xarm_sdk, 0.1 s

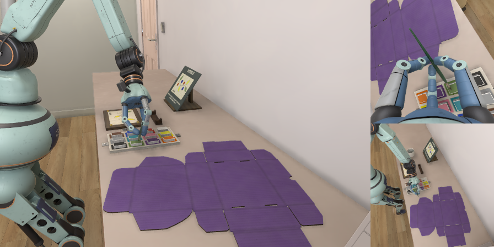R 350 -306 89, 0 -65 -76, -48 66 -57, 10, tips 0 -13 146, 10 6 145, -12 7 146. Base. Camera 237 -1127 418, 28 89 -35, 96 -30 0
arm.set_servo_cartesian([349.9, -305.9, 89.0, -142.9, -18.1, -157.4])
arm.set_gripper_position(58)
arm.move_thumb(0.0, -13.3, 146.4)
arm.move_index(10.3, 5.9, 145.3)
arm.move_middle(-11.6, 6.7, 146.5)
base.move(0.0, 0.0, 0.0)

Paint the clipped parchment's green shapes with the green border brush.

arm.set_servo_cartesian([339.5, -305.5, 89.5, -142.9, -18.1, -157.4])
arm.set_gripper_position(0)
arm.move_thumb(0.0, -12.0, 145.8)
arm.move_index(6.0, 3.4, 143.0)
arm.move_middle(-9.4, 7.5, 145.9)
base.move(0.0, -0.2, 0.0)
